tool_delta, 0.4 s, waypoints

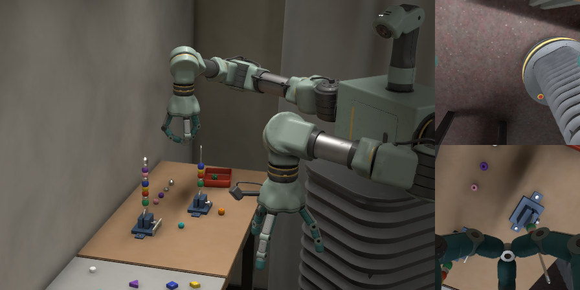R -85 648 1825, -1 100 0, 97 1 -25, 10, tips 0 -13 131, 12 6 131, -12 6 131. L 139 642 1202, 0 100 0, -51 0 86, 142, tips 0 82 147, 71 -41 147, -71 -41 147. Base. Camera 844, 1 34 94, 100 -2 0

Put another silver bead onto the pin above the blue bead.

R487558479499500500490t500511493i485492488m515492488 L500500500500500500500 B500500500
